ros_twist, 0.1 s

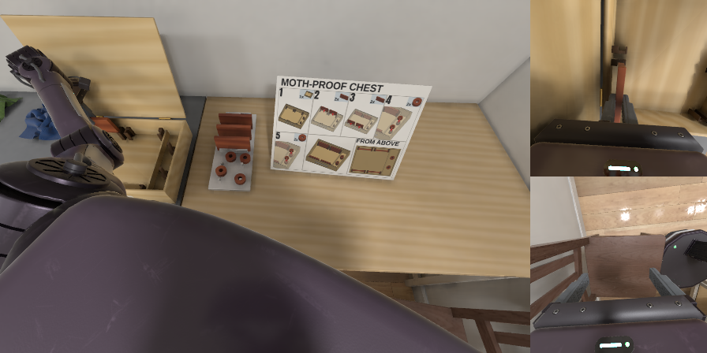R 29 -609 813, 0 0 -100, -42 91 0, 110. L 310 795 912, 6 2 -100, -90 -42 -6, 11. Base. Head 27 61. Camera 111 32 1469, 43 22 -87, 46 -89 0

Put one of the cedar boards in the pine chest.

right_twist: {linear: {x: 0.000, y: 0.000, z: 0.000}, angular: {x: 0.00, y: 0.00, z: 0.00}}
right_gripper: {position: 0.110}
left_twist: {linear: {x: 0.000, y: 0.000, z: 0.000}, angular: {x: 0.00, y: 0.00, z: 0.00}}
left_gripper: {position: 0.000}
cmd_vel: {linear: {x: 0.000, y: 0.000}, angular: {z: 0.00}}
head: {pan: 0.00, tilt: 0.00}
